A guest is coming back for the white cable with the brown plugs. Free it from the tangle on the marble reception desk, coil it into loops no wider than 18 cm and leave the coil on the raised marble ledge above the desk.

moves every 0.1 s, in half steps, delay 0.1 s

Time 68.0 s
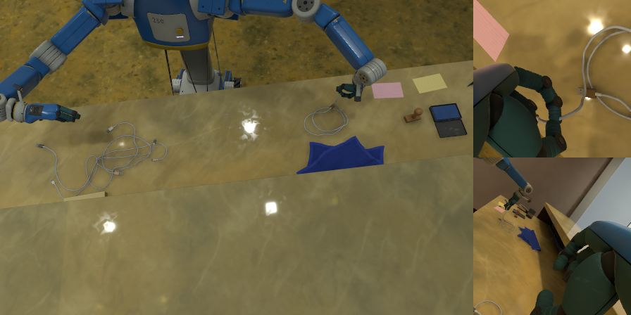C569 R358736376547588510588455485017t517524607i517570608m506543574e318740444 L593788430431568524428436473000t517459606i523452607m507455563e556719475

L460522501512468500500
L460524497512466498500
L462524495510466496500
L466524493508466492500
L470522491508466490500
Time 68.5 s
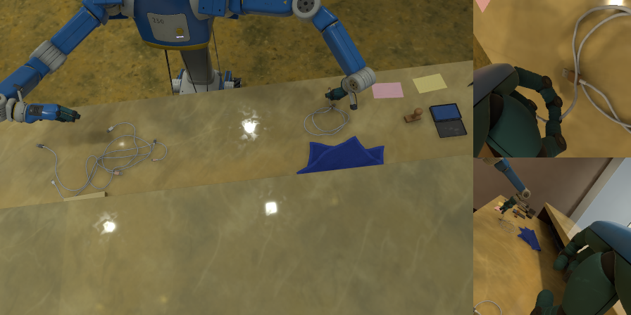C569 R358736376547588510588455485017t517524607i517570608m506543574e318740444 L583795428427568509439442446000t517459606i523452607m507455563e556720476

L472522489506466490500
L476522490506468488500
L480522492506466488500
L482520492504466486500
L486518494504468486500
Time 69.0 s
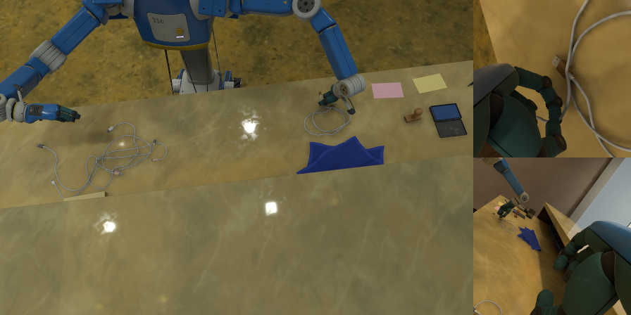C569 R358736376547588510588455485017t517524607i517570608m506543574e318740444 L577802424435576491454452425000t517459606i523452607m507455563e557720476

L488516494504468486500
L490514494504468484500
L494512496504468484500
L496508496502466486500
L496504496502466486500
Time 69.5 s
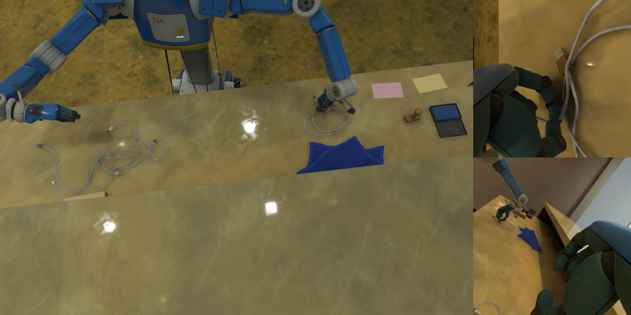C569 R358736376547588510588455485017t517524607i517570608m506543574e318740444 L576807421451584477473460412000t517459606i523452607m507455563e557720477

L496500496502466486500
L494498496502468486500
L494496496502468488500
L496496498500466488500
L498496500500466486500
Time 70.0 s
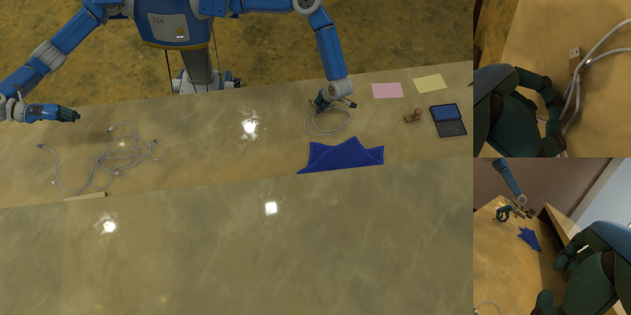C569 R358736376547588510588455485017t517524607i517570608m506543574e318740444 L576808420471590466497464407000t517459606i523452606m507455563e557718479

L500496502502468488500
L500496500502472490500
L498496500500478492500
L498496502500488494500
L500496504500494498500
